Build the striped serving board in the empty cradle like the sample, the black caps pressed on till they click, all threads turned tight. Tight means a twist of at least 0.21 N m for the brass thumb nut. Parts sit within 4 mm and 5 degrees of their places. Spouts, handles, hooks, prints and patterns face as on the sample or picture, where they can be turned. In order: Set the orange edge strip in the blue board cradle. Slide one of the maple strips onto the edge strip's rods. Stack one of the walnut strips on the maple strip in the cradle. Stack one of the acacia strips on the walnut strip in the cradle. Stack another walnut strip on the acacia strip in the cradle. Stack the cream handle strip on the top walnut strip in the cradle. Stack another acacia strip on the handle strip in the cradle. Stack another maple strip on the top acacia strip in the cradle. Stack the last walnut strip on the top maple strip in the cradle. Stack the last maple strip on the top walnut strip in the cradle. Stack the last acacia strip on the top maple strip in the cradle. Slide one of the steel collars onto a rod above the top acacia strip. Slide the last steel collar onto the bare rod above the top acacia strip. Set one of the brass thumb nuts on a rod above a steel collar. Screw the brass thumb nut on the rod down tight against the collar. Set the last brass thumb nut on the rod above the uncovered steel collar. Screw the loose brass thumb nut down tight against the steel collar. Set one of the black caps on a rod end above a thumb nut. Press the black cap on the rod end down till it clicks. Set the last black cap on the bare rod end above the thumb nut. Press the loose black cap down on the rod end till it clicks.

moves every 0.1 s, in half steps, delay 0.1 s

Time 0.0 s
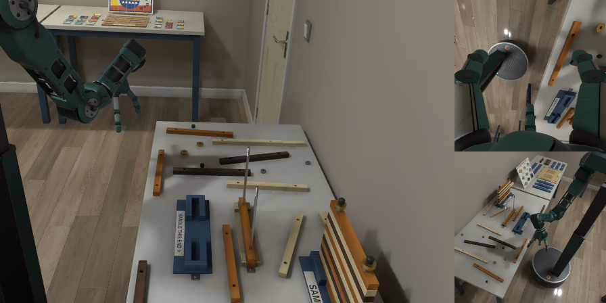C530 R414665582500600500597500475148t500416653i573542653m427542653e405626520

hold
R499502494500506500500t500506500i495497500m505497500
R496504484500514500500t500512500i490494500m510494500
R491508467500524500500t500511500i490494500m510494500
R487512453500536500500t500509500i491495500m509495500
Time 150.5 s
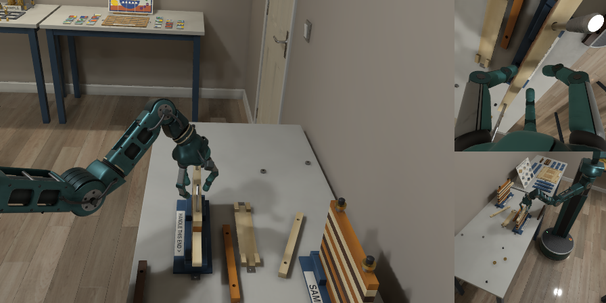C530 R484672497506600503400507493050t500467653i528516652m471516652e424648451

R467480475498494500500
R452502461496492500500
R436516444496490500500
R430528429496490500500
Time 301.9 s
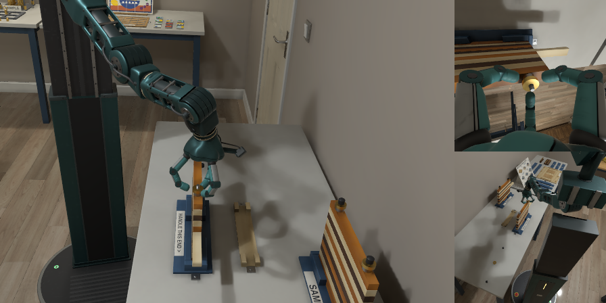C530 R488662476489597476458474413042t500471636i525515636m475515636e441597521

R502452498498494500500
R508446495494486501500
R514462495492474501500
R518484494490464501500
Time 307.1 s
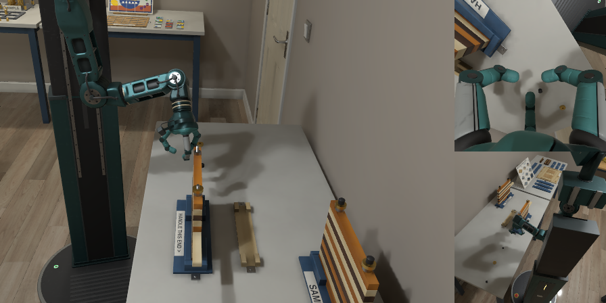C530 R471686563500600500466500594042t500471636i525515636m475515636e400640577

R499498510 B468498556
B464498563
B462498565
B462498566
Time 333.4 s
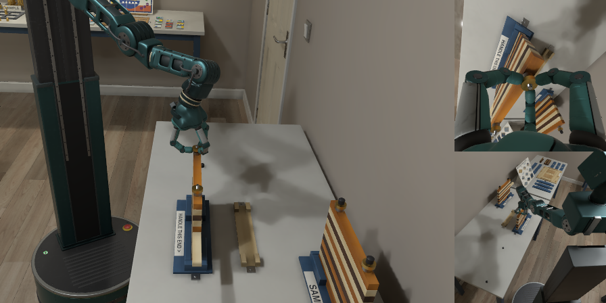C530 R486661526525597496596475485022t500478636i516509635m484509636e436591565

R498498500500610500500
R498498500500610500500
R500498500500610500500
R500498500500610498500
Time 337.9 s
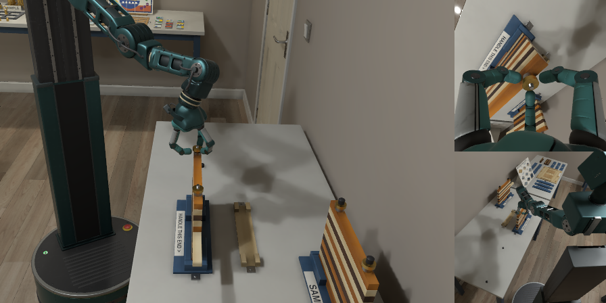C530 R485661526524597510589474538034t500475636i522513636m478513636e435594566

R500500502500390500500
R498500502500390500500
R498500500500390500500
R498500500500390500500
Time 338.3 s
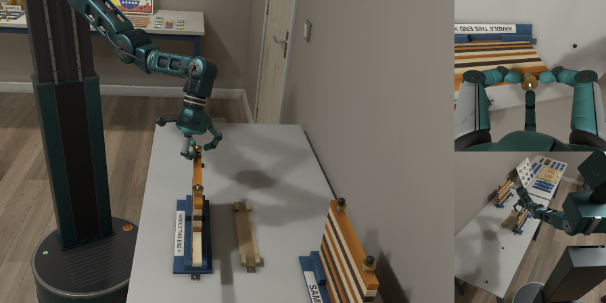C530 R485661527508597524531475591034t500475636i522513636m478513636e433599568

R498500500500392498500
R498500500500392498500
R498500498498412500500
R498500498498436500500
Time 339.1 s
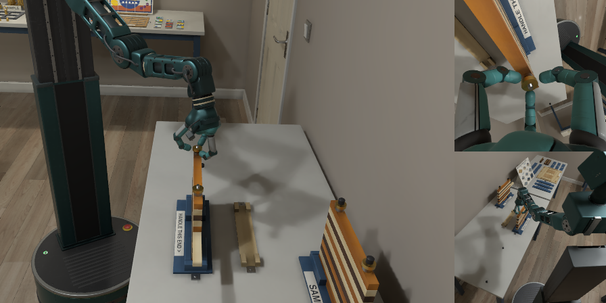C530 R484661526484597519437475574034t500475636i522513636m478513636e430604569

Rt500502500i498499500m502499500
Rt500505500i496497500m504498500
hold
Rt500504500i496497500m504498500
Rt500498500i496497500m504498500
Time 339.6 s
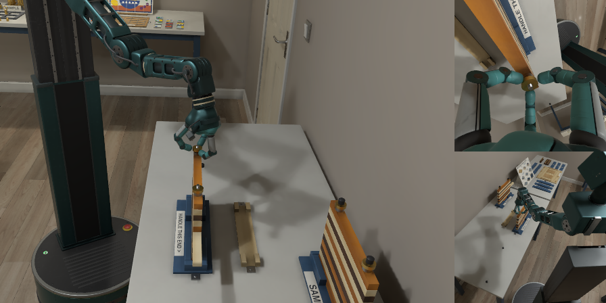C530 R484661526484597519437475574027t500478636i519511637m481511636e430604569

Rt500499500i499500500m501500500
Rt500502498i496498497m503498497
Rt500506497i493496494m507496495
R500500500500502500500t500508496i490494493m510494493
R500500500500522500500
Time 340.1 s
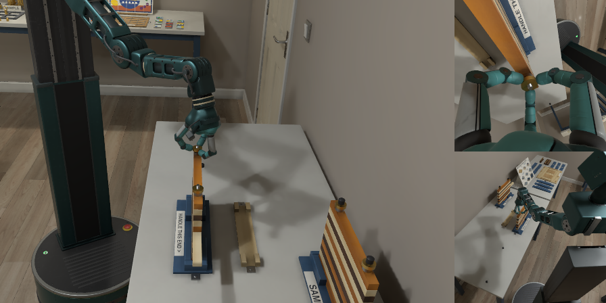C530 R484661526484597519437475574023t500479635i516509636m483510636e430604569

R498498500500546500500t500506497
R498498500502574500500
R500500502502596500500
R500500500500608500500
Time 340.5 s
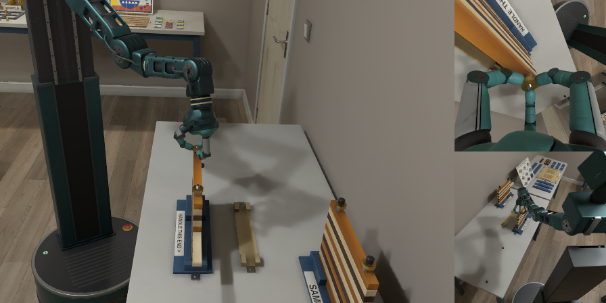C530 R484661527491597524465475590022t500480635i516509636m483510636e431603569

R502498500500612500500
R502498500500610502500
R502500500500610502500
R500500498500610500500
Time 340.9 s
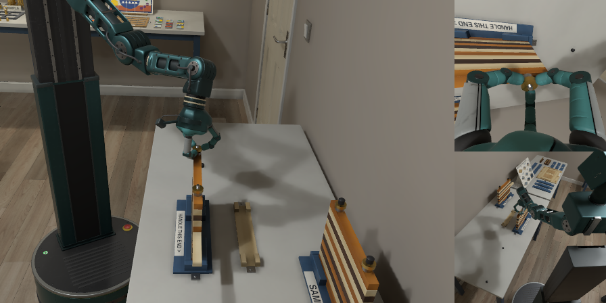C530 R485661527511597523543474586022t500480635i516509636m483510636e433600568

R500498498500610500500
R500498498500610500500
R500500498500610500500
R500498498502610500500
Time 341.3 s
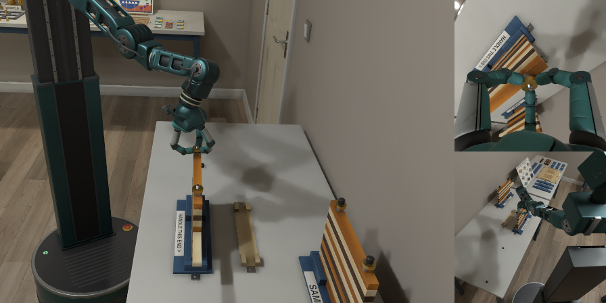C530 R485661526524597506593475526022t500480635i516509636m483510635e435594566

R500498498502610500500
R500500496500610500500
R500500496500610500500
R500498498500610498500
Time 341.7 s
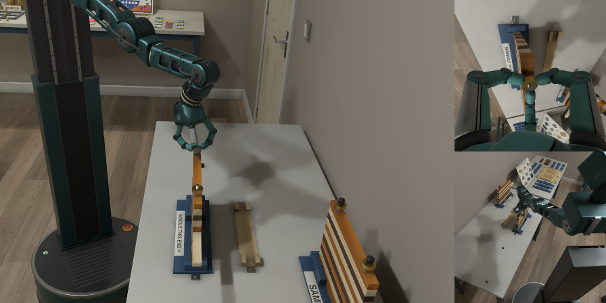C530 R485661525521597486582475448022t500480635i516509636m483510635e436589564

R500500498500610498500
R498500498500610498500
R498500498500612500500
R498500498500610500500
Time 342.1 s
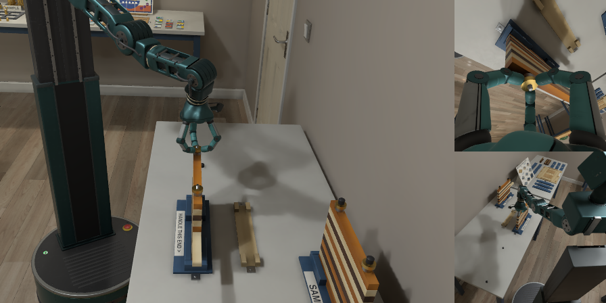C530 R485661525504597475516475405022t500480635i516509636m483510636e434593564

R498500498500610498500
R498500500500610498500
R498500500500612500500
R498500500500610500500
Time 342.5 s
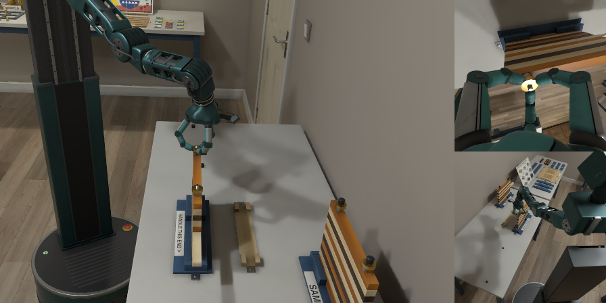C530 R484662525484597481439475425022t500480635i516509636m483510636e431598565

R498500502500610500500i491496495m509496494
R498498502498610500500
R500500502498608500500i491496495m509496495
R500500502500588500500i491496494m510496494
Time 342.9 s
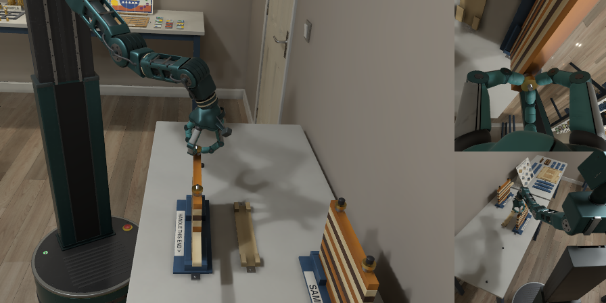C530 R483662525475597499403475495022t500480635i516509636m483510636e430602567

R500498502500564500500i491496494m510496494
R500498502500536500500i491496494m510496494
Ri491496494m510496494
Ri491496494m510496494
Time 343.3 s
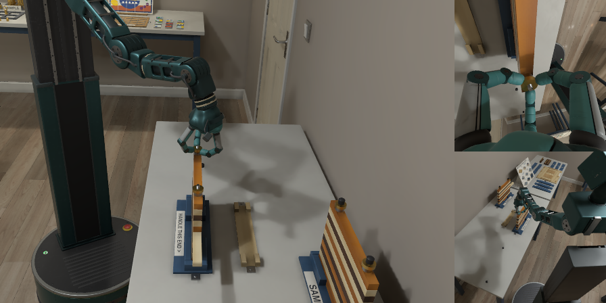C530 R484662526478597511413475543022t500480635i516509636m483510636e430603568

Ri491496494m510496494
Rt500505497i492497496m508497495
R498500500t500502499i497499499m503499499
R498500500500496500500t500499500i501500500m499500500
R498500502500478500500t500499500
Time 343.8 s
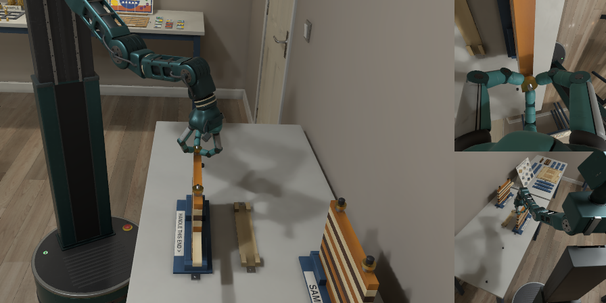C530 R484661526478597511413475542024t500479636i517510636m483510636e429604568

R498500502500456500500t500498500i501501500m499501500
R498500500500426500500t500498500i502501500m498501500
R500500500500402500500t500497500i503502500m497502500
R500500500500392500500
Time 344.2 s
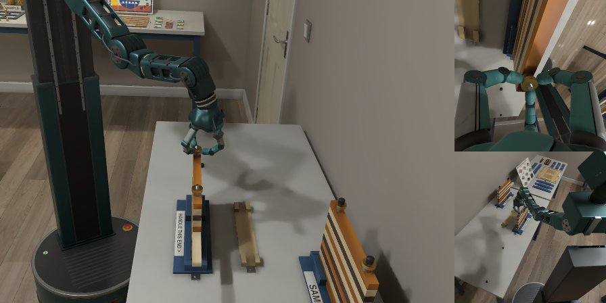C530 R483662526475597501403475502028t500477636i518511636m481511636e429603568

R500500500500390500500
R502498498500390500500i502501500
R502498498500390500500m499501500
R502500498500390500500t500500501
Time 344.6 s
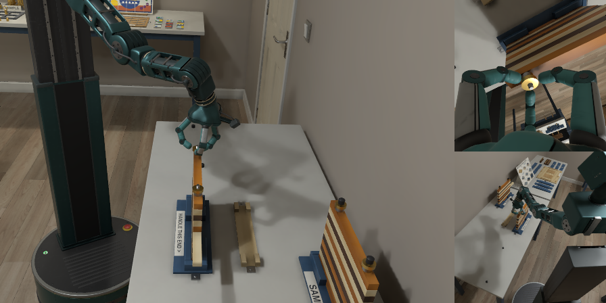C530 R484661525482597481434474430033t500475636i521512637m479512636e431600566

R502500498500390500500
R500498500500390500500
R500500502502390500500
R502500500502390500500
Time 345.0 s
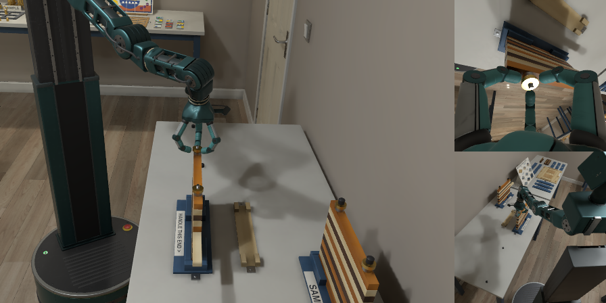C530 R484662525502597474508474404034t500475637i522513637m478513636e433595564

R502498500500390500500
R502498502500390500500
R500500502500390500500
R500500502500392500500
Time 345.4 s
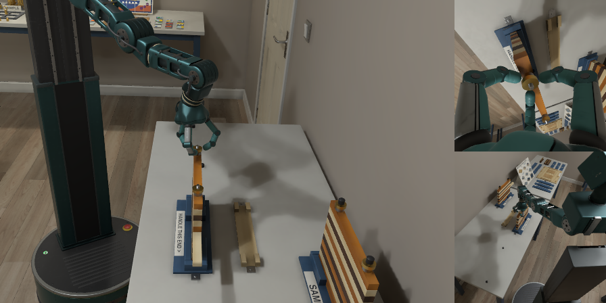C530 R485661525520597485577475441034t500475637i522513637m478513636e436590564

R500500502500390500500
R500500502500390500500
R500500502498390500500
R502500502498390500500
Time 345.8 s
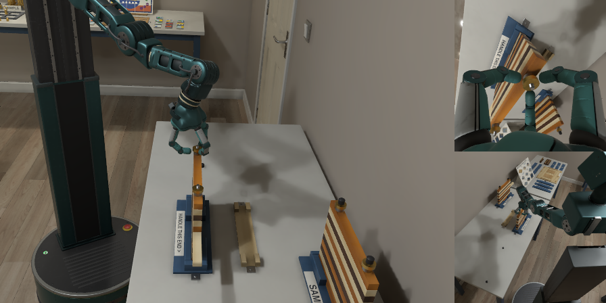C530 R485661526525597505595474518034t500475637i522513637m478513636e435592565

R500500504500390500500
R498500502500390500500
R498502502498390500500
R500500500500390500500
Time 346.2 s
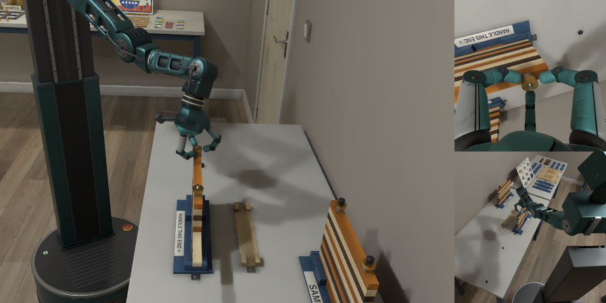C530 R485661526513597522550475583034t500475637i522513637m478513636e433598568

R498500500500390500500
R498500500500390500500
R498500500500392500500
R498498498498412498500
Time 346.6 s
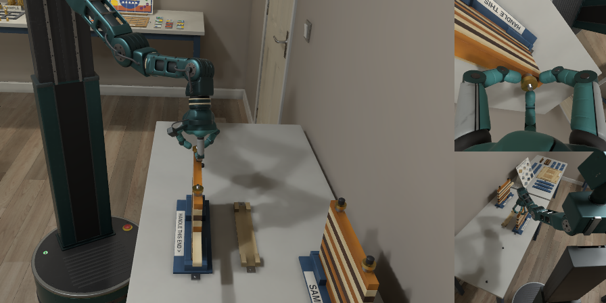C530 R484661527492597524472474592034t500475637i522513637m478513636e431602569

R498500498498436498500
R498502500500464500500
R500500500
R500500500500498500500
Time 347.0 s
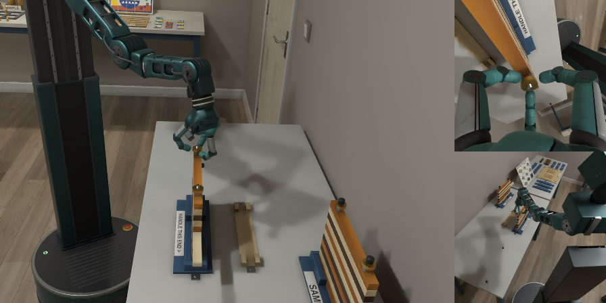C530 R484661526484597519437475574034t500475637i522513637m478513636e430604569

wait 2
Rt500503500i498499500m502499500
Rt500505500i496497500m504498500
Rt500505500
Rt500499500i496497500m504498500
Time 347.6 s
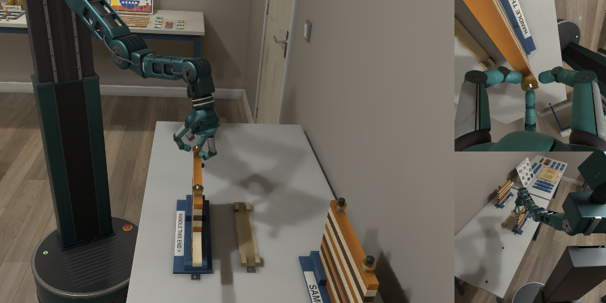C530 R484661526484597519437475574030t500477637i520512637m480512636e430604569

Ri496497500m504498501
Ri495497500m500500501
Rt500503499i497498498m503498498
Rt500506497i494497495m506496495
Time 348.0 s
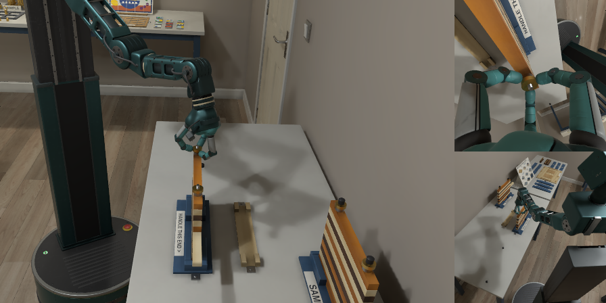C530 R484661526484597519437475574025t500476637i516509637m482510637e430604569

R500500500500502500500
R500500500500522500500
R500498502500546500500i494497496m507496496
R498498502502572500500t500504498
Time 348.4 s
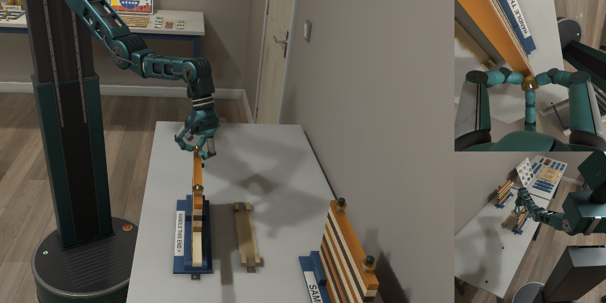C530 R484662526485597520442475578023t500478636i515509636m483510636e430604569

R500498502502596500500
R500498500500608502500t500505497i493496495m508496495
R500498500498612502500t500506497i492496495m509495494
R502498500498610500500t500507496i491495494m510495493
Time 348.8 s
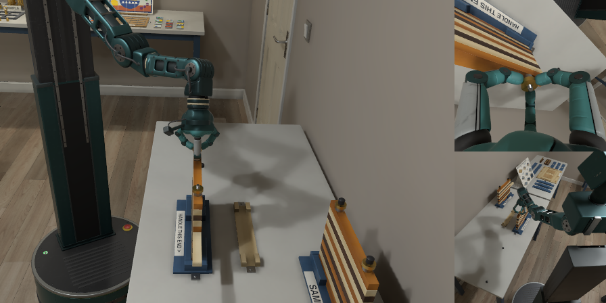C530 R484662527503597525514474596023t500479635i515509636m483510636e432601569

R502498500500610500500
R500498500500610500500t500506497
R500498498500610500500m510495494
R500498498500610500500
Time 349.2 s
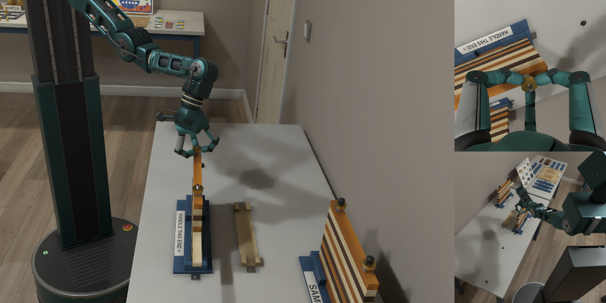C530 R485662527519597516574475562022t500479635i515509636m483510636e434597568

R500498498500610500500
R500498498500610500500
R500498498502610500500
R498498498502610500500
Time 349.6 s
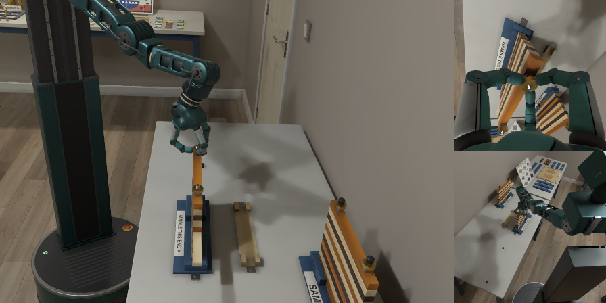C530 R485662526525597496596475486022t500479635i515509636m483510636e436592565

R498498496500610500500
R498498498500612500500i491496495m510496494
R498498498500612500500i491496495m510496494
R498498498500610500500i491496494m510496493
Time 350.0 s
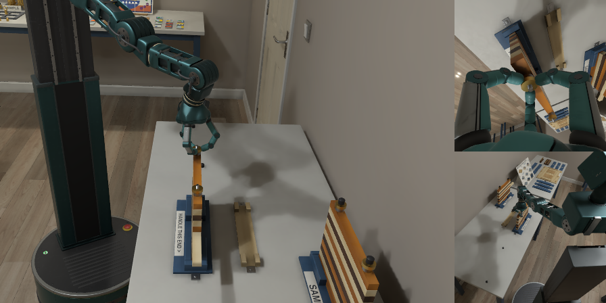C530 R485662525514597479553475419022t500479635i515509636m483510636e436590563

R498498498500610500500i491496494m510496493
R498498498500610498500i491496494m511496493
R498498500498610498500i491496494m511496493
R498498500500612500500i491496494m511496493
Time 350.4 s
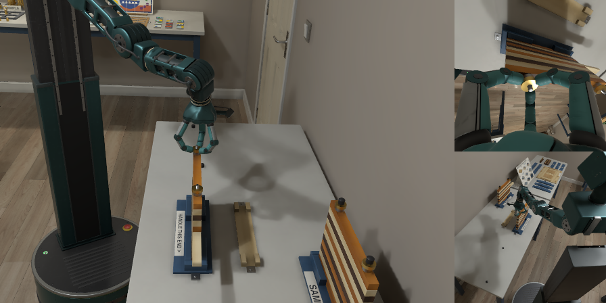C530 R484662525491597477466475409022t500479635i515509636m483510636e432597565

R498498500500612500500i491496494m511496493
R498498502500610500500i491496494m511496493
R498498502500610500500i491497495m511496494
R498498502500610500500i491497494m511496493
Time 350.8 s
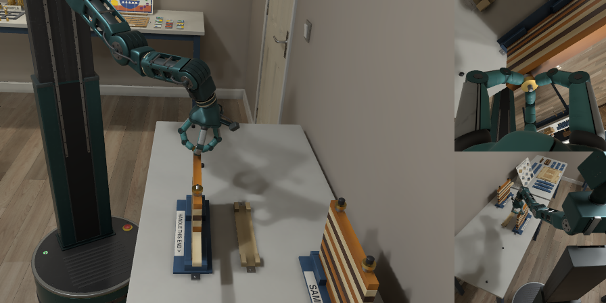C530 R484662525477597489414475456022t500479635i515509636m483510636e430600566

R498498502498608500500i491497494m511496493
R498498502498588500500i491497494m511496493
R500498502500564500500i491497494m511497493
R500498502500536500500t500504498i494498497m508498496
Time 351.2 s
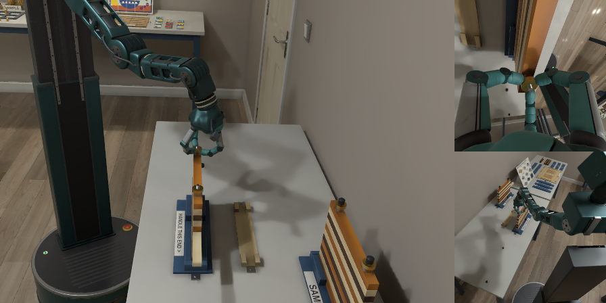C530 R484662526476597508407475528022t500479635i515509636m483510636e429604568

R498498502500514500500i494499497m508498496
Ri494499497m508498496
Rt500505497i492498495m509498494
Rt500504497i493498496m508498495
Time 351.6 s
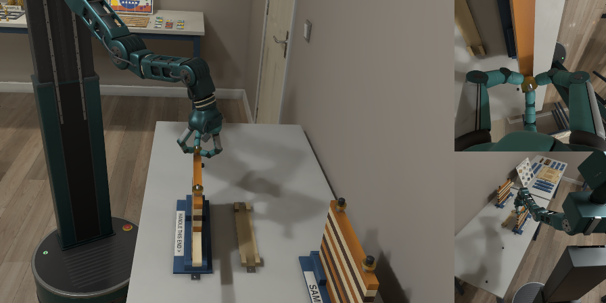C530 R484662526478597512413475544022t500479636i515509636m483510636e429604568

Rt500502499i497499498m503499498
R500498502500496502500t500499500i501500500m499500500
R500498502500478502500t500499500i501501500m499501500
R498498502500454500500t500498500i502501500m498501500
R498500502500424500500t500498500i502501500m498501500
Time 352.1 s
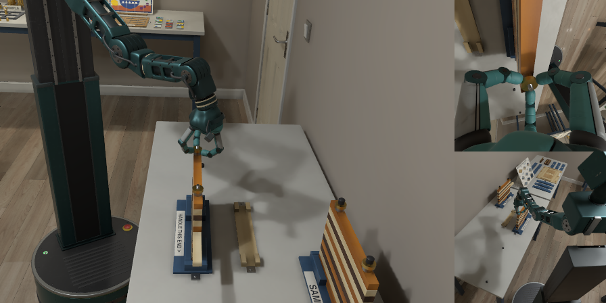C530 R484662526476597509409474533026t500477636i517510636m482511637e430603568

R498500500500400500500t500497500i503502500m497502500
R500500498500390500500i502501500
R500500498500386498500
R502500498502386498500i502501500
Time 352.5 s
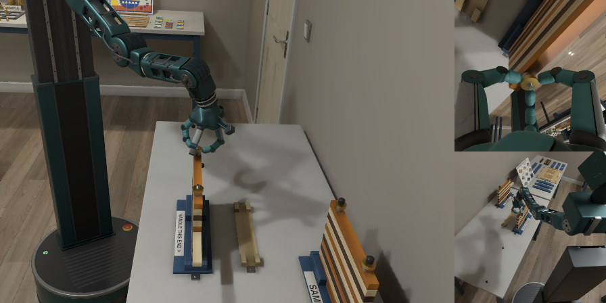C530 R483662526476597490411474462032t500474636i520511636m479512636e430602567

R502500498500386500500t500501500
R502498498500388500500i502501500
R502498500500388500500t500501501
R500500500500388500500
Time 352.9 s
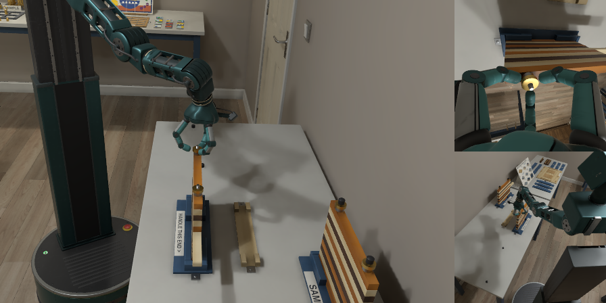C530 R484662525493597476472475407033t500475636i521512636m478512637e432597565

R500500500500388500500
R502498500500386500500
R502500502500386502500
R502500502500388502500
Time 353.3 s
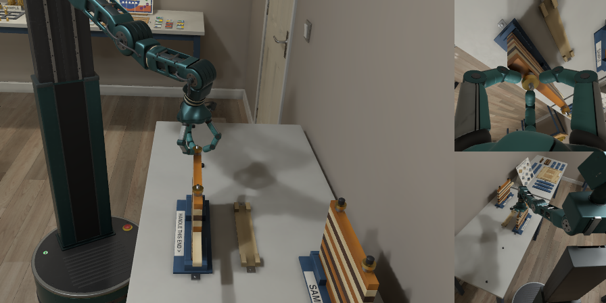C530 R485662525514597478552474419034t500475637i522513636m478512637e435592564

R500500502500388500500
R500498502500386500500
R500500502500388502500
R502500502500388500500
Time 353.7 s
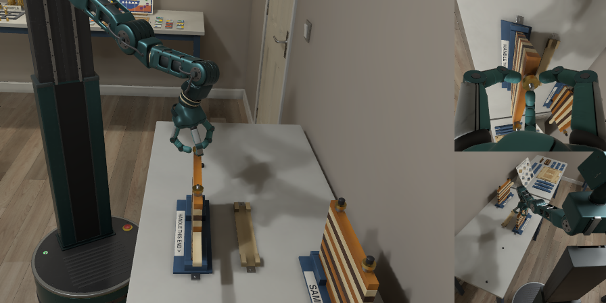C530 R485662525525597499597475496034t500475637i522513636m478512637e436591565

R500500504500386500500
R500500502500386500500
R500500502500386500500
R498500502500388500500
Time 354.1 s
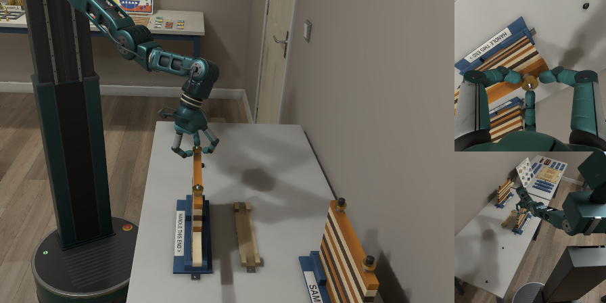C530 R485662526517597519565475571034t500475637i522513636m478512637e434597567

R498500502500388500500
R498500500500388500500
R498500500500390500500
R498502500500408500500
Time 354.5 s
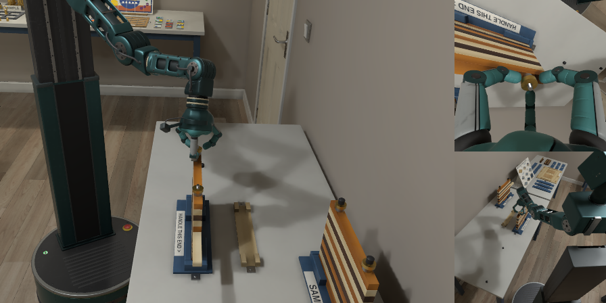C530 R484662527497597526490474596034t500475637i522513636m478513637e432602569

R498500498498432498500
R500498498500464498500
R498500500500488500500
hold
